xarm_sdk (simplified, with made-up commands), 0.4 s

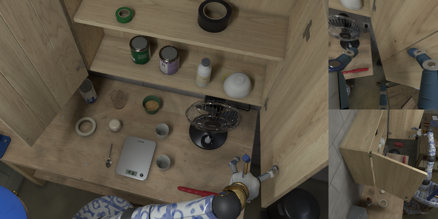R 417 -425 590, 70 -23 -68, -32 -95 -1, 124, tips 0 -70 147, 60 35 146, -60 35 146. Camera 32 -299 1616, 41 21 -89, 44 -90 -1
arm.set_servo_cartesian([417.1, -424.8, 590.5, -179.2, -47.2, -19.0])
arm.set_gripper_position(742)
arm.move_thumb(0.0, -70.4, 146.9)
arm.move_index(60.3, 34.9, 146.3)
arm.move_middle(-60.5, 35.0, 146.5)

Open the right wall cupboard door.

arm.set_servo_cartesian([428.5, -417.4, 591.2, -180.0, -48.2, -16.5])
arm.set_gripper_position(748)
arm.move_index(61.1, 35.1, 146.5)
arm.move_middle(-60.8, 35.2, 146.4)
